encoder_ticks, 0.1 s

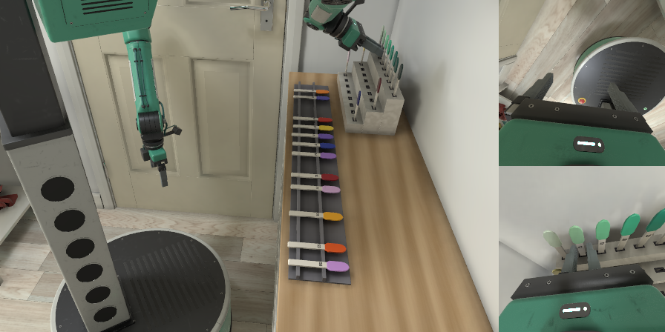R joints 74 -2 -114 54 27 -80 117, 793 -54 968, 73 -50 -47, -57 -82 0, 19. L joints 27 33 -121 76 14 -36 104, 175 253 526, 0 0 -100, -2 -100 0, 110. Torso joints 796. Camera -77 -839 1412, 39 68 -62, 88 -48 1
2895,2030,752,2664,2354,1137,3377,19,2359,2419,669,2918,2203,1633,3235,110,796

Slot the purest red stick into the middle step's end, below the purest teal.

2897,2032,757,2671,2361,1135,3372,26,2359,2419,669,2918,2203,1633,3235,110,797
